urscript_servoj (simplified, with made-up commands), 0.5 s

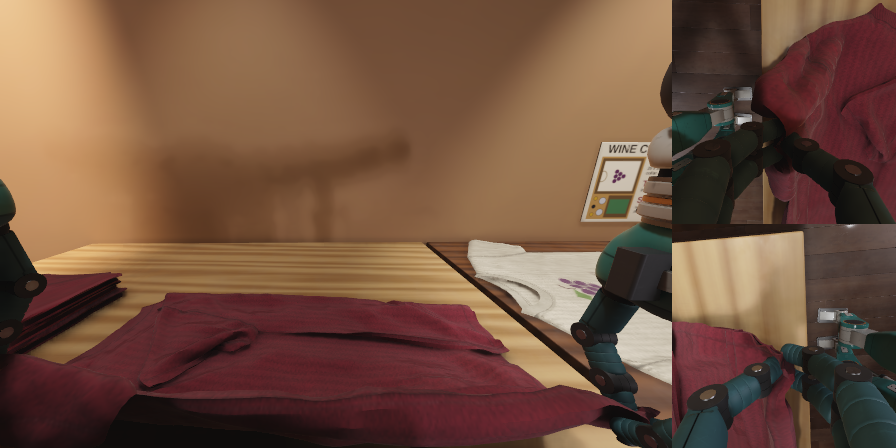R joints 87 77 -87 132 -94 72 75, 331 -227 106, 0 0 -100, -100 1 0, 0, tips 0 -8 146, 12 5 147, -12 5 148. L joints 81 85 -72 134 -87 80 68, 328 255 158, 1 -1 -100, 100 0 1, 0, tips 0 5 147, 12 -7 148, -12 -7 148. Torso joints 481. Base. Head 0 14. Camera 202 0 287, 97 0 -24, 0 -100 0
right: servoj([1.5171, 1.3403, -1.5209, 2.3071, -1.6445, 1.2642, 1.3079])
right: rq_move(255)
right: set_thumb([0.000, -0.008, 0.146])
right: set_index([0.012, 0.005, 0.147])
right: set_middle([-0.012, 0.005, 0.148])
left: servoj([1.4195, 1.4802, -1.2536, 2.3384, -1.5101, 1.3966, 1.1807])
left: rq_move(255)
left: set_thumb([0.000, 0.005, 0.147])
left: set_index([0.012, -0.007, 0.148])
left: set_middle([-0.012, -0.007, 0.148])
set_torso([0.481])
set_base([0.000, 0.000, 0.0000])
set_head([0.0013, 0.2436])

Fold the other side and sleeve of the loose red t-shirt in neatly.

right: servoj([1.4993, 1.3348, -1.5294, 2.3081, -1.6587, 1.2563, 1.3123])
right: rq_move(254)
right: set_thumb([0.000, 0.021, 0.129])
right: set_index([0.012, -0.017, 0.135])
right: set_middle([-0.012, -0.019, 0.134])
left: servoj([1.4026, 1.4512, -1.2835, 2.3008, -1.5285, 1.3826, 1.1640])
left: set_thumb([0.000, -0.025, 0.127])
left: set_index([0.012, 0.016, 0.135])
left: set_middle([-0.012, 0.017, 0.135])
set_head([0.0013, 0.2409])
